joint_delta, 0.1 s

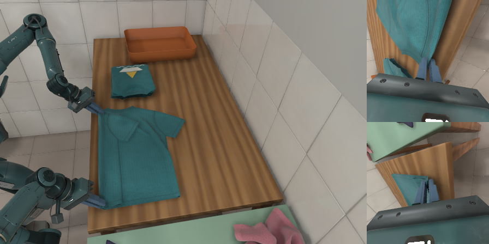R joints 111 62 -124 136 -137 66 -1, 445 -230 23, 65 -1 -76, -76 1 -65, 7. L joints 113 57 -125 136 -135 66 2, 442 210 23, 64 0 -77, -77 1 -64, 8. Torso joints 251. Base. Camera 566 -723 869, 19 69 -70, 98 -20 6

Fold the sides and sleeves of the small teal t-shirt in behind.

R504498503495508500497511 L503503503496509494494510 B500500500
